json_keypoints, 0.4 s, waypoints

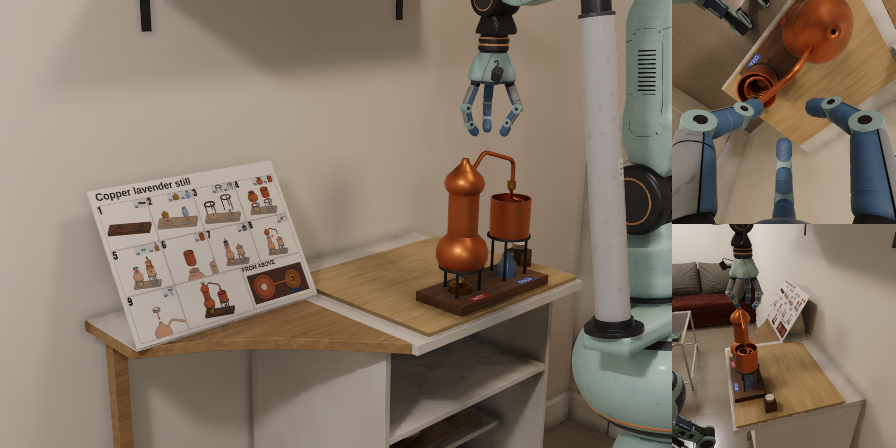R 333 -15 350, 0 1 -100, 97 25 1, 48, tips 0 -31 146, 28 16 147, -28 16 147. Base. Camera -761 1359 640, 72 -64 -27, -66 -75 0
{"arm": {"points": [332.5, -16.1, 469.7, 299.9, -23.4, 349.5, 366.2, -6.3, 350.0], "thumb": [0.0, -31.4, 146.4], "index": [28.3, 16.3, 146.6], "middle": [-28.1, 16.3, 146.5]}, "base": [0.0, 0.0, 0.000]}

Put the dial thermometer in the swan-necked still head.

{"arm": {"points": [352.2, -103.1, 427.4, 324.6, -113.5, 307.4, 380.4, -93.1, 307.5], "thumb": [0.0, -29.5, 146.4], "index": [25.5, 14.8, 146.3], "middle": [-25.4, 14.8, 146.2]}, "base": [0.0, -0.1, 0.000]}
